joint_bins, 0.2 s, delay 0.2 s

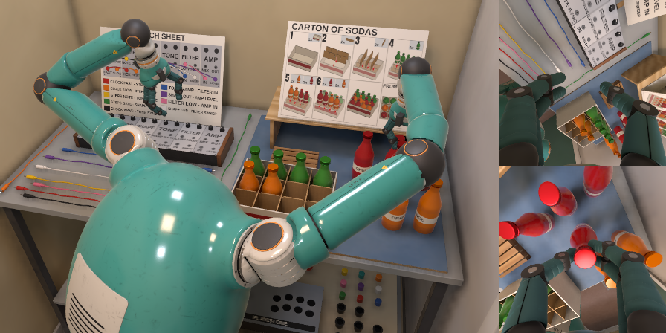R joints 132 57 -90 65 -72 92 -54, 636 -200 206, 9 0 -100, 0 -100 0, 13, tips 0 -15 144, 12 15 146, -12 15 145. L joints 144 124 -69 136 -56 106 46, 293 352 278, 28 -2 -96, 96 -4 28, 49, tips 0 34 145, 12 -32 147, -12 -33 146. Torso joints 391. Base. Camera -357 -602 955, 55 54 -63, 69 -72 -2

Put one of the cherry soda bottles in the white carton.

142 134 127 147 137 135 145 0 128 128 128 128 128 128 128 128 128 128 128 127 128 128 127 128 100 128 128 128 128 128 128 128 128 128 129 128 128 128
